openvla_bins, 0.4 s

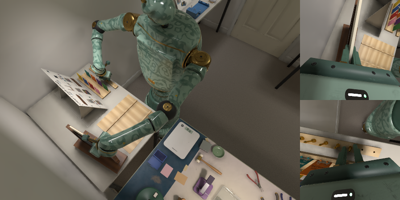R -341 -167 1396, 7 28 96, 96 24 -14, 22. L -276 220 892, -51 15 84, 49 -75 44, 8. Base. Camera 1156, 0 -50 -87

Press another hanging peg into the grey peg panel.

128 128 128 128 128 128 0 128 128 128 128 128 128 0 128 128 128
